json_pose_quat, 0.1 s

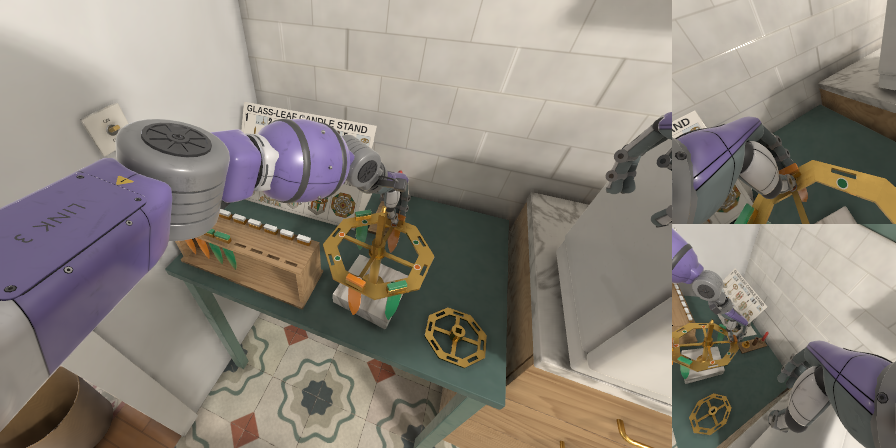R 439 -300 1172, -1 0 -100, 97 25 -1, 41, tips 15 19 124, 24 75 125, 6 75 125, -10 40 66. L 634 -53 929, -7 -22 -97, -91 40 -3, 8, tips 15 -34 124, 23 -56 125, 7 -56 125, -10 -43 55. Base. Camera 123 12 1400, 70 10 -71, 14 -99 0
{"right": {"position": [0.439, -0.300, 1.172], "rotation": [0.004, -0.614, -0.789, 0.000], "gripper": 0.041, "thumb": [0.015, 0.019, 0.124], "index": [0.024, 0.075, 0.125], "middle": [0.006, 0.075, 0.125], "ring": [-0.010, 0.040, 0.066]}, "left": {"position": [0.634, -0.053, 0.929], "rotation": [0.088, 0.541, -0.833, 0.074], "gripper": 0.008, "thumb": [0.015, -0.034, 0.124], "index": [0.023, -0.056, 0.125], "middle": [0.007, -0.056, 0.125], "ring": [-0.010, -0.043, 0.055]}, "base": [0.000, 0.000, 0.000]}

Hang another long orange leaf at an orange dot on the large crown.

{"right": {"thumb": [0.015, 0.018, 0.124]}, "left": {"position": [0.634, -0.053, 0.928], "thumb": [0.015, -0.033, 0.124], "index": [0.023, -0.057, 0.125], "ring": [-0.010, -0.043, 0.056]}}
